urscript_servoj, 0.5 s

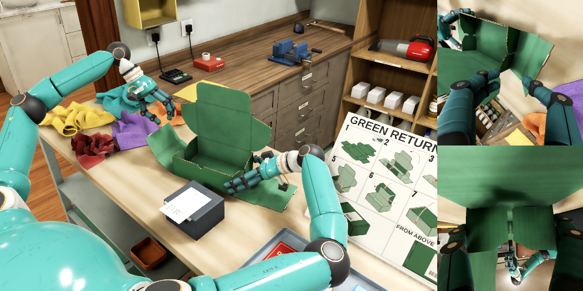R joints 101 65 -52 74 134 -71 -156, 623 -106 898, -2 85 -53, -100 -3 -1, 126, tips 0 -79 143, 12 78 145, -12 81 143. L joints 135 72 -75 72 124 -85 -41, 627 181 1014, 14 -51 -85, -21 82 -53, 37, tips 0 29 145, 12 -25 147, -12 -25 146. Torso joints 298. Base. Camera -128 -489 1555, 71 44 -55, 51 -86 -2
servoj([1.7653, 1.1322, -0.9105, 1.2894, 2.3441, -1.2420, -2.7197]) # right
rq_move(0) # right
set_thumb([0.000, -0.079, 0.143]) # right
set_index([0.012, 0.078, 0.145]) # right
set_middle([-0.012, 0.081, 0.143]) # right
servoj([2.3507, 1.2582, -1.3164, 1.2498, 2.1626, -1.4790, -0.7160]) # left
rq_move(179) # left
set_thumb([0.000, 0.029, 0.145]) # left
set_index([0.012, -0.025, 0.147]) # left
set_middle([-0.012, -0.025, 0.146]) # left
set_torso([0.298])
set_base([0.000, 0.000, 0.0000])

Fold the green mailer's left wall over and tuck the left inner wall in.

set_thumb([0.000, -0.076, 0.144]) # right
set_index([0.012, 0.074, 0.146]) # right
set_middle([-0.012, 0.078, 0.144]) # right
rq_move(208) # left
set_thumb([0.000, 0.026, 0.145]) # left
set_index([0.012, -0.025, 0.146]) # left
set_middle([-0.012, -0.002, 0.140]) # left
set_base([0.000, 0.000, -0.0001])
